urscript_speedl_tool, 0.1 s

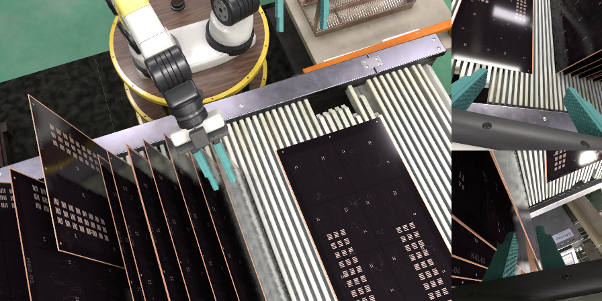R -49 1008 382, 37 69 -62, 92 -22 31, 28. L 154 1095 845, 1 68 -74, -97 -19 -18, 110. Camera 2393, -4 91 41, 100 4 0

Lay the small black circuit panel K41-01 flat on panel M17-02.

speedl(in_tool([-0.059, 0.001, 0.167, 0.00, 0.00, 0.00]), a=5) # right
rq_move(190) # right
speedl(in_tool([0.000, 0.000, 0.000, 0.00, 0.00, 0.00]), a=5) # left
rq_move(0) # left
